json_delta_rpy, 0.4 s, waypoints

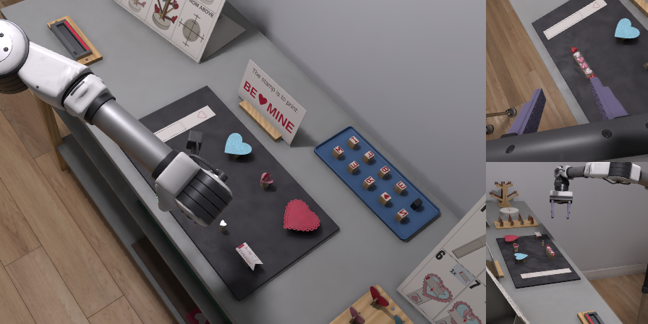R 746 -150 184, 25 56 -79, 92 -40 0, 63. Base. Camera 420 -573 1040, 43 37 -82, 74 -66 9

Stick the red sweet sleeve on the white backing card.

{"arm": {"position": {"x": 50.1, "y": 44.2, "z": -62.3}, "rotation": {"roll": 5.8, "pitch": -1.5, "yaw": 18.9}, "grip": 0.55}}
